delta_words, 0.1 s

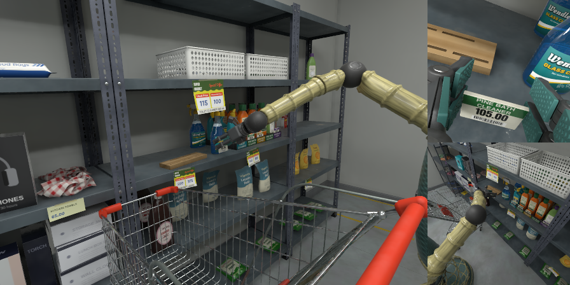R 30 245 1159, -65 50 58, 66 0 75, 64. Base. Camera 709, -1 21 98, 100 4 0

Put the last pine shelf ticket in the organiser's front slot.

R right 46 up 3 away 43 tipaway 0 close 10 B500500500
